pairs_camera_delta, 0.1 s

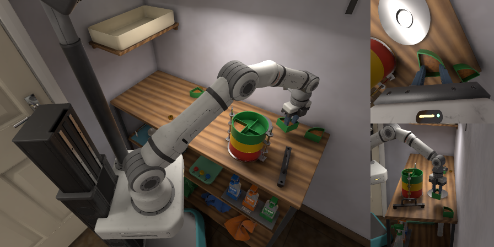R 487 -4 977, 7 71 70, 92 -31 22, 35. Base. Camera 810, -7 -71 -70

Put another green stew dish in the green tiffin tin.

position x=-39 y=-37 z=-37 rotation rx=-0.3 ry=-3.4 rz=-3.2 grip=+2 | base forward=+0 left=+0 turn_left=+0.0
